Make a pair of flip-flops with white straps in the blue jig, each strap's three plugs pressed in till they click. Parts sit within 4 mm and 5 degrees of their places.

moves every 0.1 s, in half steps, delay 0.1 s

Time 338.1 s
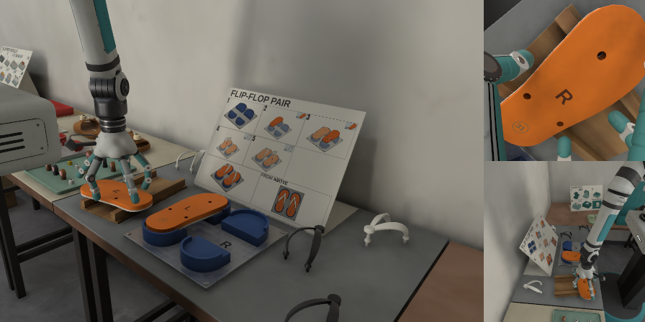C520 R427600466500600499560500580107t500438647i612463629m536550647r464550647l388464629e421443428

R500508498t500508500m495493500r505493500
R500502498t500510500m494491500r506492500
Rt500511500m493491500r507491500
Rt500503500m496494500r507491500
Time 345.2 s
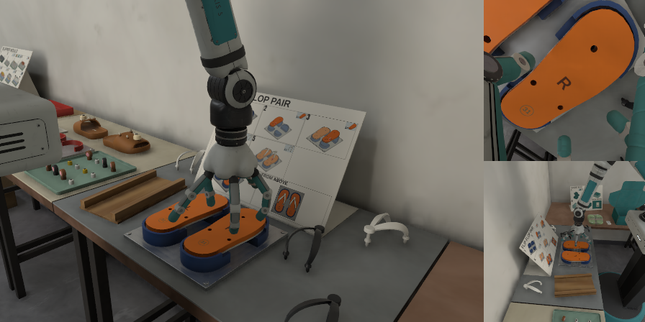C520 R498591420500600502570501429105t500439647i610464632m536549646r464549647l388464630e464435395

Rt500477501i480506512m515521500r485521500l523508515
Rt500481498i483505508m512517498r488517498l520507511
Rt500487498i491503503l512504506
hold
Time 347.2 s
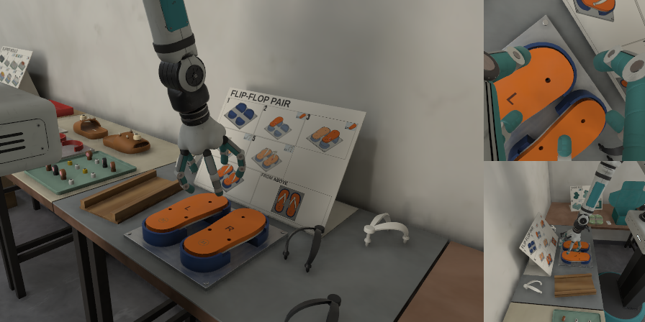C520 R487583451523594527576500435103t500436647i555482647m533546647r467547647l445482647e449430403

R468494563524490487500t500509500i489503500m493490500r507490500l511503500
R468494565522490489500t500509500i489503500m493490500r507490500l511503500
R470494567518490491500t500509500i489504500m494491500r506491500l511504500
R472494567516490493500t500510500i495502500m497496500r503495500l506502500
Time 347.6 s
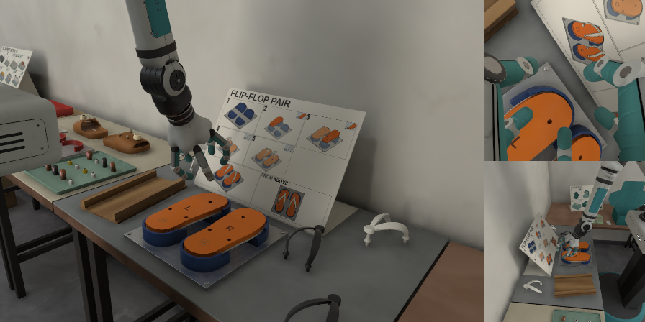C520 R481582466528586542580503441076t500447647i542486647m525535647r475535647l458486647e445432409

R470492565512488496500t500510500i495502500m498497500r502496500l505502500
R470492565508488498500t500511500
R470492565504488500500t500503499i493502498m496494498r504495498l507502498
R472492567500490500500t500501500i499500500m499499500r501500500l501500500
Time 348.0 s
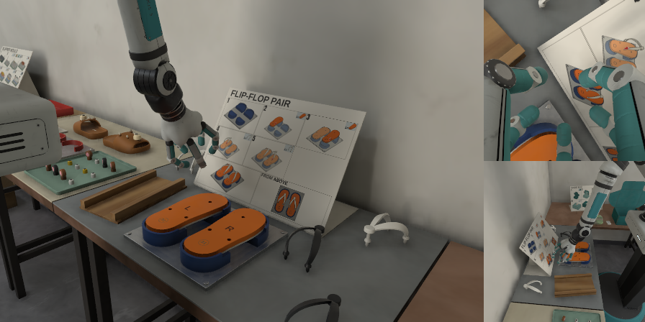C520 R474581481527582551585505448061t500460647i536488647m522530647r478530647l464488647e441434415

R472490567500490502500t500502500
R470490567498490504500t500504499i496501499m498497499r503497499l504501499
R470490565494490504500t500510497i487504495m492489495r508488495l513504495
R472490567490490504500t500501500i502500500m501501500r499501500l499500500
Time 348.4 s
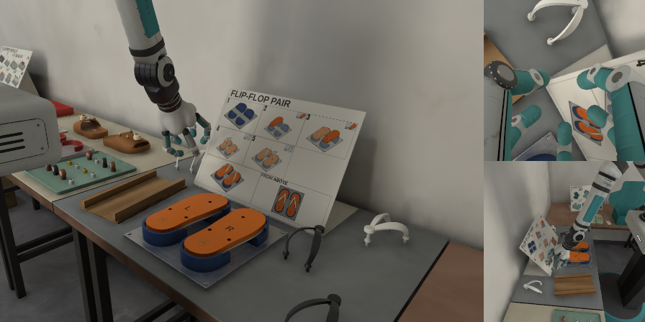C520 R468579496522583551589505454054t500463646i532489646m520527646r480527646l468489646e436437419

R475492569488490504500
R479494571486492507500m505507503
R483496571484492507500t500499501l496499501
R491498572482492505500
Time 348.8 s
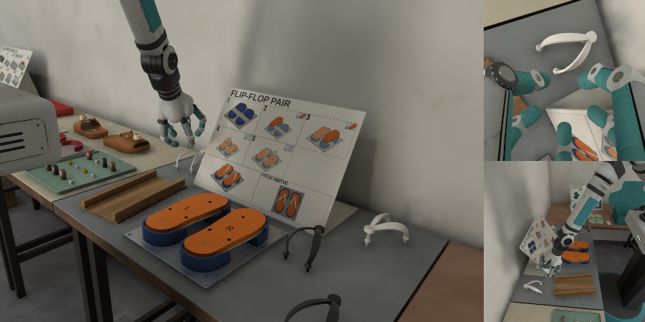C520 R462579512515589544591505460056t500463646i535489646m521529646r479529646l466489646e434441424

R501504572482494503500
R513510570482496503500
R524514565484496503500
R534520559484496503500
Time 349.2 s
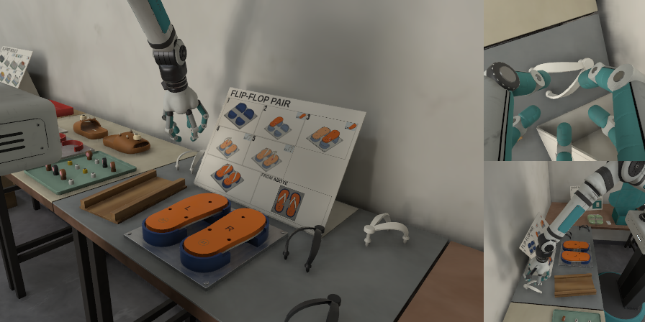C520 R463581527511594531593501463057t500463647i535489646m522530647r478530646l465489647e433453432

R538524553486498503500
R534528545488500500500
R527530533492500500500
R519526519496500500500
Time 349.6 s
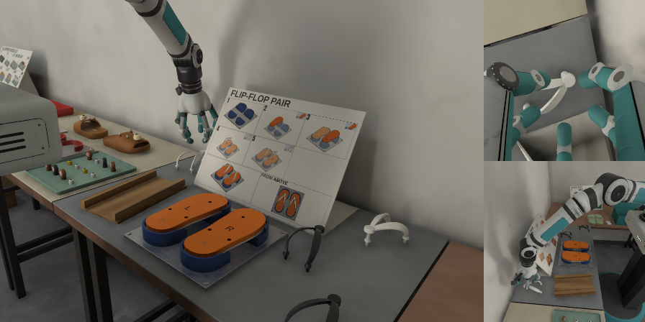C520 R470587538509597520593498465057t500463647i535489646m522530647r478530646l465489647e437473440

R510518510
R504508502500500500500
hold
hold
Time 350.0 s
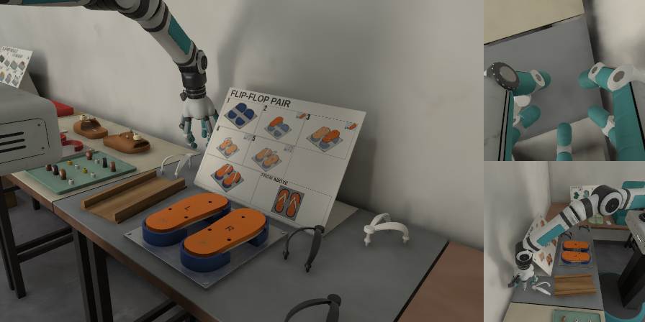C520 R472591541509598519593498465057t500463647i535489646m522530647r478530646l465489647e438484442

hold
R496496494498498500500
R490494488494496502500
R481494481488492506500
R473494473484488507500
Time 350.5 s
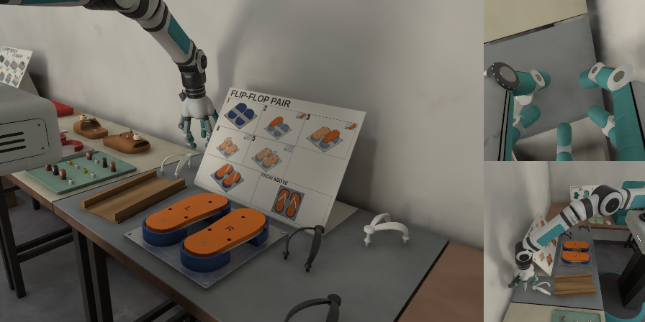C520 R472591540508598517594498466057t500463647i535489646m522530647r478530646l465489647e438484442

R469498467484488507500
R467498467486490507500
R475500473490494504500
R483500481
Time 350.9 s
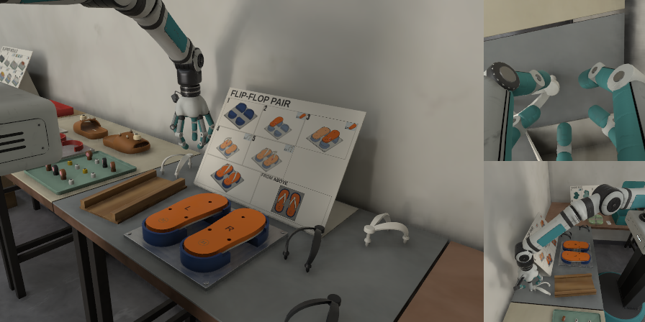C520 R465591534502600506597499474057t500463647i535489646m522530647r478530646l465489647e437483442

R492500488
R498496496500500502500
R500496498
hold
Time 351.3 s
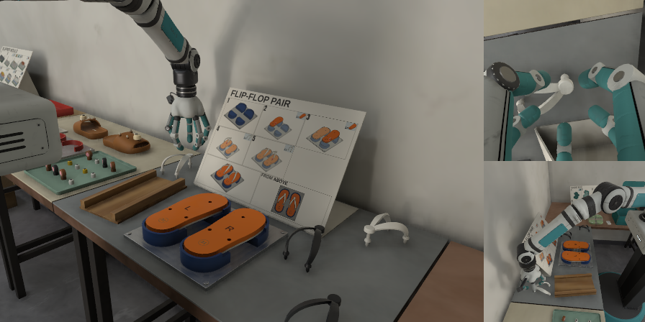C520 R463591531501600504597500475057t500463647i535489646m522530647r478530646l465489647e436481442

R500500496
R500504496
R500512496
R500524498
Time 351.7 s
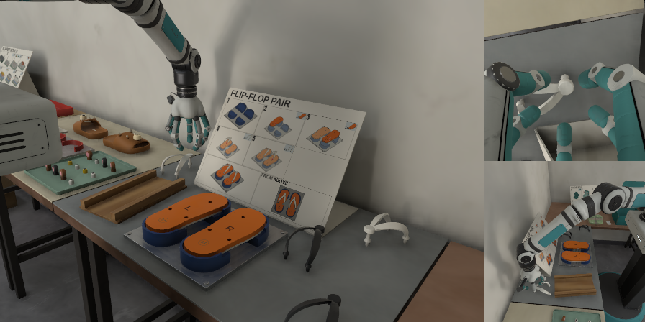C520 R463591531501600504597500475057t500463647i535489646m522530647r478530646l465489647e436481442

R500532496
R500532496
R500528496500500500500t500502500i499500500m499498500r501499500l502500500
R500518498t500505500i495501500m497495500r503496500l505501500
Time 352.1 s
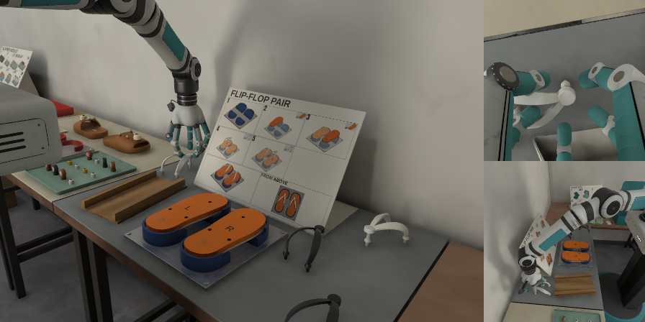C520 R463597531501600504597500475057t500463647i535489646m522530647r478530646l465489647e436487443

R500508498t500508500i492502500m495493500r505494500l508503500
R500500498t500510500i490503500m494492500r506492500l510503500
R500498496t500511500i489504500m493491500r506491500l511504500
Rt500511500i489504500m493490500r507490500l511504500
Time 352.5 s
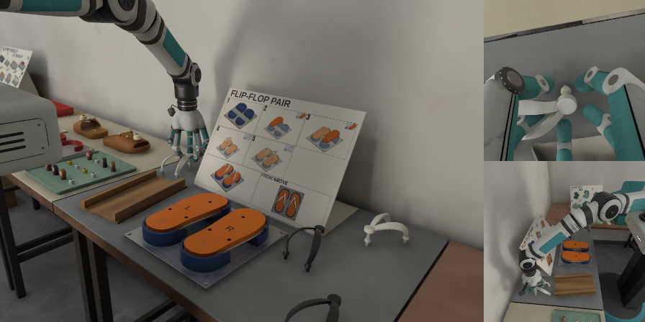C520 R463601531501600504597500475042t500471647i528491647m517523647r483524646l472491647e436490443

Rt500511500i489504500m493490500r507490500l511504500
Rt500511500i489504500m493490500r507490500l511504500
Rt500505500i499500500m499499499r503495500l507502499
Ri496501498m497495497r502498499l504501498
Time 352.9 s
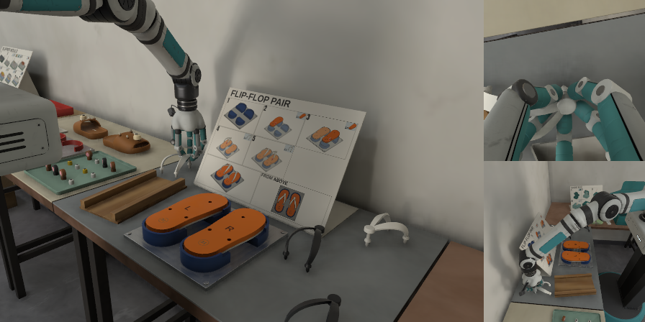C520 R463601531501600504597500475020t500483647i518494648m511515648r489515647l482495648e436489443

Rt500508495i487504492m491487491r506490493l512503493
Rt500514492i479507488m486480487r511484488l519506489
Rt500513492i480506489m487481488r510485489l517505490
R500490496i481506489m488482488l515505491
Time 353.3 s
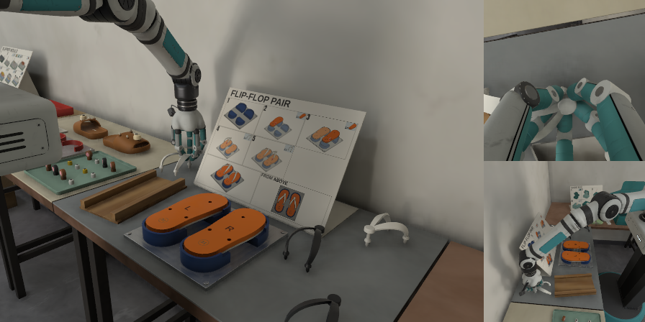C520 R463601531501600504597500475016t500485647i517495647m510515648r491513647l486495647e436489443

R500480492r510486490
R497466478
R494458458500502498500
R494456436500504498500
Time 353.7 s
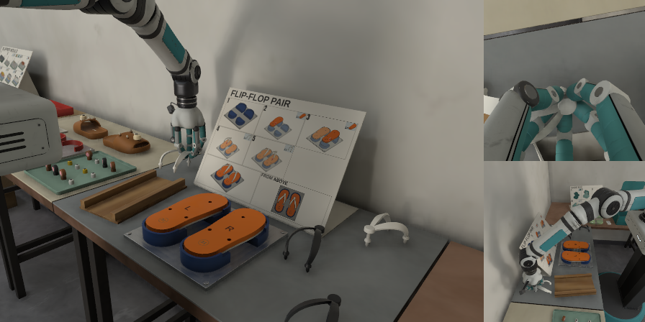C520 R463599530501600504597500475016t500485647i517495647m510514648r491512647l486495647e436484442

R493466414500506500500
R496476400502506500500t500513492i481507488m488480487r511486489l515506491
R500482394502506498500t500515491i479508486m487478485r512484487l517507489
R508486394500508498500t500516491i477508485m486477483r514482486l519507488
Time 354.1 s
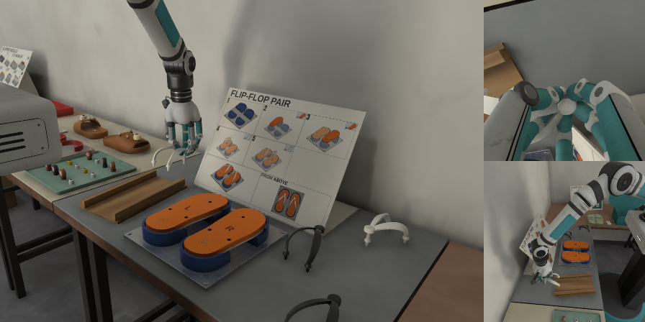C520 R461591513502600505596499471016t500485647i517495647m510514648r491512647l486496647e436461436

R518486393500510498500t500517490i476509484m485476482r514481485l520507487
R528486395502510496500t500515491i478508486m487478484r513484487l517506489
R534484395502508496500t500512493i482507489m490481488r510487490l513505492
R536484397500508498500
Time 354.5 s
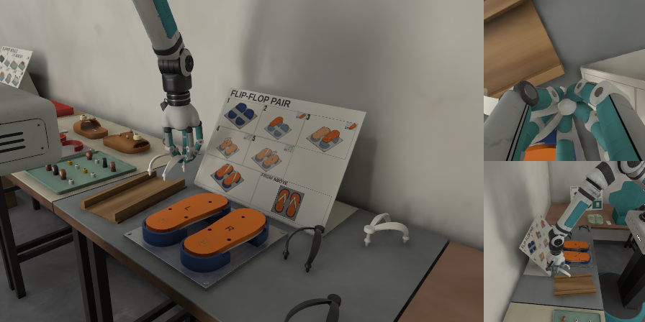C520 R465588490505600507594498465015t500485647i517495647m510514648r491512647l486496646e438446426

R538484398500510498500
R540486400502510498500
R544486404502508498500
R547492412500506496500
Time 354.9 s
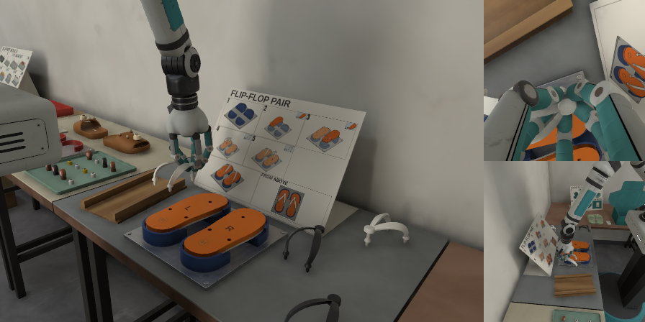C520 R473586471507599507591497459016t500485647i517495647m510514648r491513647l486496646e443437416

R545504426500506496500t501513493i481507489m489480487r511486490l514506492
R536512447t501515492i479508487m488478485r513484488l516506491
R521516467t501513493i482507489m490480487r511487490l513505493
R509512484
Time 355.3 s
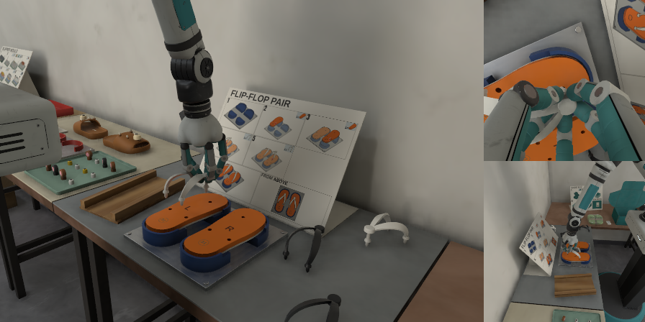C520 R483586453509599508589496455016t500485647i517495647m510514648r491513647l486496647e449434409

R504504494500502500500t501513493
Rt501513493
hold
hold
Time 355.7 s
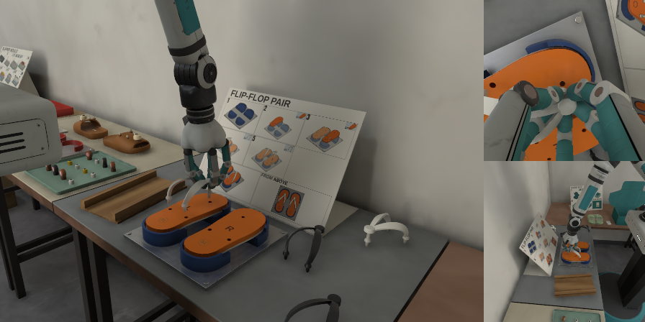C520 R485588451509599508589496454016t500485647i517495647m510514648r491513647l486496647e450435409

R500500498
R502504496504498498500
R502506496506498498500
R500508496506500498500t501513493i481508488l512505493
R500508496504500498500
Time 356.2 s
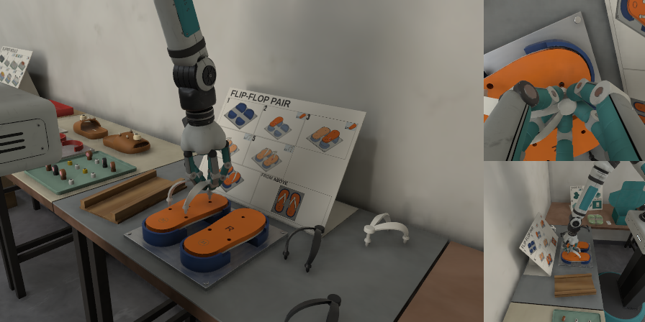C520 R485589451510599510589496455016t500485647i517495647m510514648r491513646l486496647e451435409

R500508496
R500508498
R500508498
R500508498
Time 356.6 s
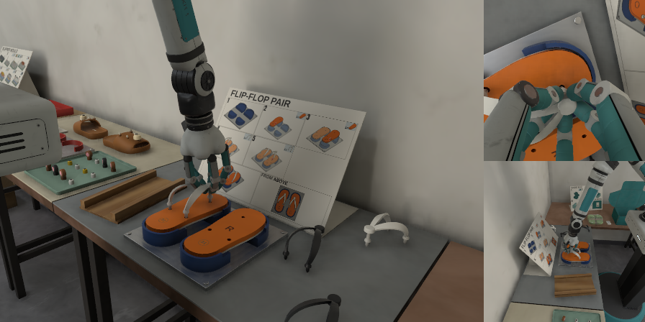C520 R485591451511599512589495455016t500485647i517495647m510514648r491513647l486496647e451436410

R500508498
R500506498t501507496i489505494m494488493r506493495l506503496
Rt500501500i499500500m499499500r501499500l501500500
Rt500499500i501500500m501500500r500501500l499500500
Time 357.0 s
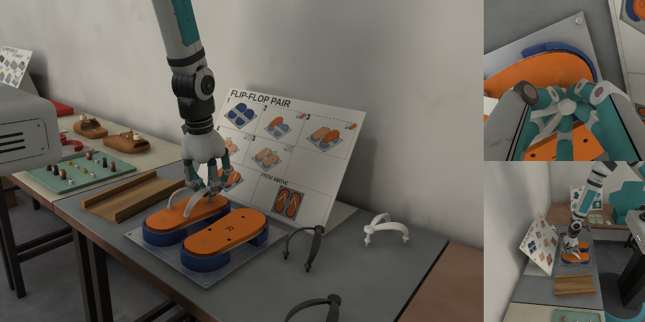C520 R485593451511599512589495455016t500485647i517495647m510514648r491513647l486496647e452438411

Rm501500500
Rt500499499i500500499m500500499r500500499
Ri501500499m500500499r499500499l499500499
Rt500496499i504499499m502503499r497503499l496498499
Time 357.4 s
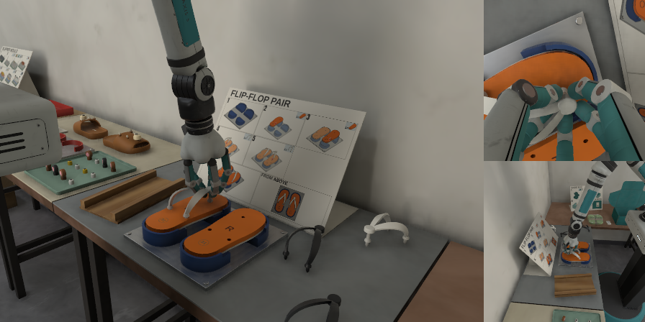C520 R485593451511599512589495455020t500483647i519494648m511516649r490514647l484495647e452438411

Rt500492500i507498499m505506499r494507500l491497500
Rt500490500i508497500m506508499r493509500l488496500
Rt500490500i509497500m506508499r493509500l489496500
Rt500490500i510497500m506508499r494509500l490496500
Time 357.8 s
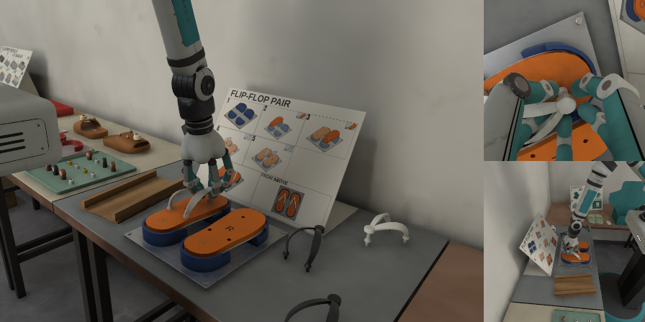C520 R485593451511599512589495455034t500475646i524492647m515521647r486520646l477493646e452438411

Rt500491500i509497500m505507500r495508500l491497500
Ri505498500
Rr498502500
hold
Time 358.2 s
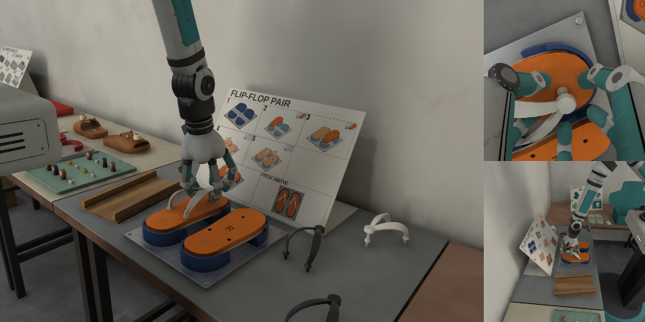C520 R485593451511599512589495455054t500465646i534489647m520528647r480529646l467489646e452438411

hold
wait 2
R500490496
R500482496t500501500i498501500m499498500l501500500
R498472496t500505500i495502500m497495500r503497500l504501500
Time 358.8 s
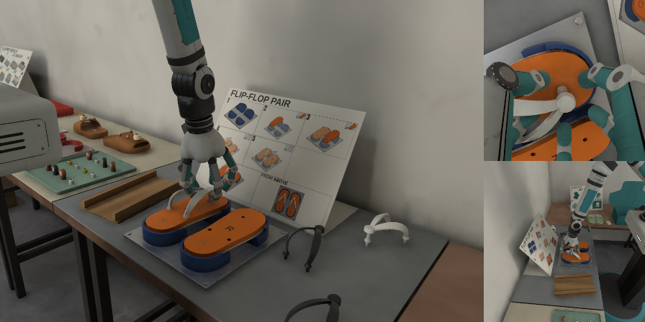C520 R485592451511599512589495455057t500463646i535489647m521530647r478530646l465489646e452437410

R496468492498500502500t500508500i492503500m495493500r505494500l507502500
R492474488494500504500t500510500i495502500m497496500r506491500l510503500
R487484486494500506500t500505500i495502500m497496500r502496500l504501500
R483492485492500508500t500504500i496501500m497496500r502496500l504502500
